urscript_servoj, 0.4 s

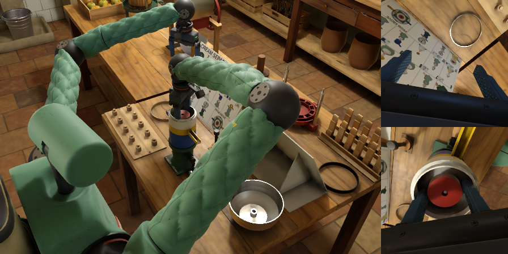R joints 130 2 -108 102 -52 69 -33, 557 257 255, 0 0 -100, -87 -49 0, 61. L joints 112 67 -90 96 101 -109 -122, 732 515 322, 0 0 -100, -45 89 0, 110. Torso joints 468. Base. Camera -12 -659 1112, 42 64 -65, 84 -55 0
servoj([2.2756, 0.0289, -1.8809, 1.7816, -0.9025, 1.2126, -0.5687]) # right
rq_move(114) # right
servoj([1.9478, 1.1608, -1.5655, 1.6774, 1.7597, -1.8978, -2.1244]) # left
rq_move(0) # left
set_torso([0.468])
set_base([0.000, 0.000, 0.0000])

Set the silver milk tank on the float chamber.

servoj([2.2861, 0.0373, -1.8630, 1.7708, -0.8889, 1.2387, -0.5761]) # right
servoj([1.9382, 1.1572, -1.5642, 1.7018, 1.7601, -1.8864, -2.0544]) # left
rq_move(93) # left
set_base([0.000, 0.000, -0.0001])
